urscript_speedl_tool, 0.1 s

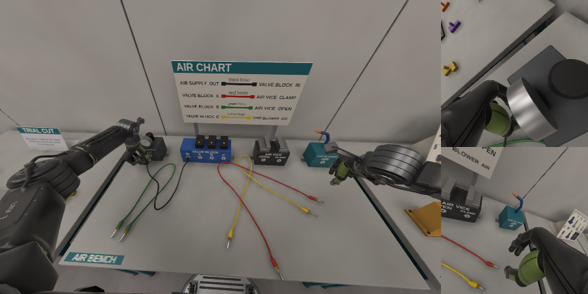R 390 427 285, 0 100 1, 54 -1 84, 28, tips 15 25 124, 24 68 126, 6 68 125, -10 40 66, -22 39 60. L -381 584 488, 43 90 -3, 90 -43 -5, 18, tips 15 -30 124, 24 -63 125, 7 -63 125, -10 -40 66, -22 -39 60. Base. Camera 629, 0 70 71, 100 0 0

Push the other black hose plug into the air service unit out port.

speedl(in_tool([0.000, 0.000, 0.000, 0.00, 0.00, 0.00]), a=5) # right
rq_move(180) # right
set_thumb([0.000, 0.000, 0.000]) # right
set_index([0.000, 0.000, 0.000]) # right
set_middle([0.000, 0.000, 0.000]) # right
set_ring([0.000, 0.000, 0.000]) # right
set_little([0.000, 0.000, 0.000]) # right
speedl(in_tool([0.000, 0.000, 0.000, 0.00, 0.00, 0.00]), a=5) # left
rq_move(227) # left
set_thumb([0.000, -0.022, 0.001]) # left
set_index([0.001, 0.034, 0.001]) # left
set_middle([0.000, 0.022, 0.000]) # left
set_ring([0.000, 0.000, 0.000]) # left
set_little([0.000, 0.000, 0.000]) # left
set_base([0.000, 0.000, 0.00])
